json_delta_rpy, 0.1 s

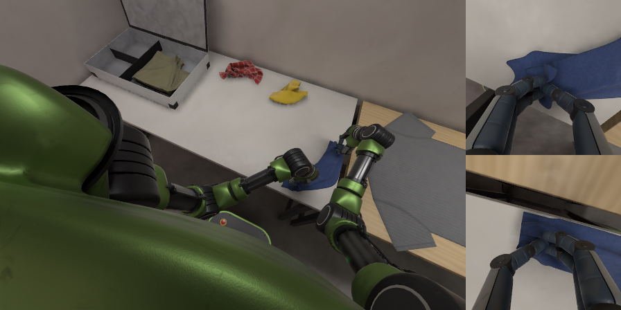R 670 -266 25, 0 0 -100, -94 -34 0, 0, tips 0 -5 141, 12 7 144, -12 8 144. L 416 -126 26, 1 0 -100, 44 -90 0, 0, tips 0 7 144, 12 -5 146, -12 -5 146. Base. Head 26 64. Camera 89 26 782, 39 19 -90, 44 -90 0

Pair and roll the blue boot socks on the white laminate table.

{"right": {"grip": 0.25, "thumb": {"thumb_x": 0.0, "thumb_y": -3.7, "thumb_z": 0.1}, "index": {"index_x": 0.0, "index_y": 2.7, "index_z": 0.1}, "middle": {"middle_x": 0.0, "middle_y": 3.1, "middle_z": 0.0}}, "left": {"grip": 0.24, "thumb": {"thumb_x": 0.0, "thumb_y": 3.2, "thumb_z": 0.0}, "index": {"index_x": 0.0, "index_y": -3.1, "index_z": 0.2}, "middle": {"middle_x": 0.0, "middle_y": -2.3, "middle_z": 0.2}}}
